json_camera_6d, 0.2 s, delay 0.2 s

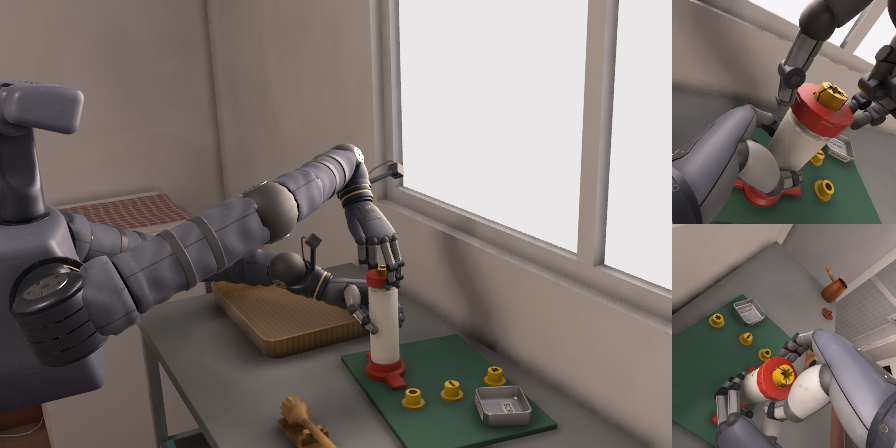R 84 94 1423, 5 95 30, 43 25 -87, 65, tips 15 7 124, 24 87 125, 6 86 126, -10 41 66, -21 39 60. L 95 187 1453, 52 66 -54, -82 21 -54, 44, tips 16 -14 124, 25 -72 125, 8 -75 125, -10 -43 56, -22 -42 51. Base. Camera 725, -5 -95 -29
{"right": {"position": [0.084, 0.094, 1.423], "rotation": [0.903, -0.173, 0.394, 0.427, 0.245, -0.870], "gripper": 0.065, "thumb": [0.015, 0.007, 0.124], "index": [0.024, 0.087, 0.125], "middle": [0.006, 0.086, 0.126], "ring": [-0.010, 0.041, 0.066], "little": [-0.021, 0.039, 0.060]}, "left": {"position": [0.095, 0.187, 1.453], "rotation": [0.245, -0.720, -0.650, -0.816, 0.208, -0.539], "gripper": 0.044, "thumb": [0.016, -0.014, 0.124], "index": [0.025, -0.072, 0.125], "middle": [0.008, -0.075, 0.125], "ring": [-0.010, -0.043, 0.056], "little": [-0.022, -0.042, 0.051]}, "base": [0.000, 0.000, 0.000]}

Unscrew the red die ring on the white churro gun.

{"right": {"position": [0.086, 0.094, 1.425], "rotation": [0.899, -0.167, 0.406, 0.436, 0.241, -0.867], "gripper": 0.058, "thumb": [0.015, 0.013, 0.124], "index": [0.024, 0.082, 0.125], "middle": [0.006, 0.081, 0.125], "ring": [-0.010, 0.041, 0.066], "little": [-0.021, 0.039, 0.060]}, "left": {"position": [0.095, 0.190, 1.455], "rotation": [0.248, -0.721, -0.647, -0.816, 0.205, -0.541], "gripper": 0.029, "thumb": [0.020, -0.060, 0.107], "index": [0.021, -0.049, 0.117], "middle": [0.006, -0.053, 0.119], "ring": [-0.010, -0.043, 0.055], "little": [-0.022, -0.042, 0.051]}, "base": [0.000, 0.000, 0.000]}
